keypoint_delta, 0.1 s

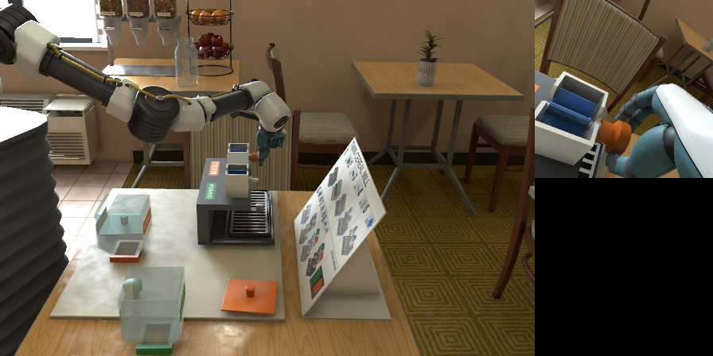R -2 584 1407, -11 98 14, 10 -13 99, 33, tips 15 23 124, 24 74 126, 6 68 125, -10 43 56, -22 42 51. Base. Camera 1516, 1 42 91, 100 -2 0

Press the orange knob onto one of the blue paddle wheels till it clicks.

R501503488502497539499494508t502507499i499493499m501501500r500500501l501500500 B500500500
